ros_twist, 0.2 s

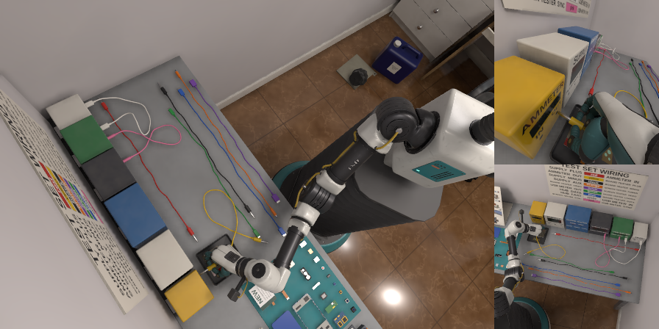R 555 -446 30, 38 -19 -91, -45 -89 0, 2, tips 19 34 106, 18 57 107, 7 45 63, -10 44 56, -22 42 51. Base. Camera 571 -529 1118, -34 4 -94, -39 90 18

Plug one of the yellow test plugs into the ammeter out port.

twist: {linear: {x: 0.015, y: -0.009, z: -0.001}, angular: {x: 0.00, y: 0.00, z: -0.02}}
gripper: {position: 0.000}
thumb: {thumb_x: 0.000, thumb_y: -0.012, thumb_z: 0.005}
index: {index_x: 0.000, index_y: 0.010, index_z: 0.007}
middle: {middle_x: 0.000, middle_y: 0.005, middle_z: -0.006}
ring: {ring_x: 0.000, ring_y: 0.000, ring_z: 0.000}
little: {little_x: 0.000, little_y: 0.000, little_z: 0.000}
cmd_vel: {linear: {x: 0.000, y: 0.000}, angular: {z: 0.00}}
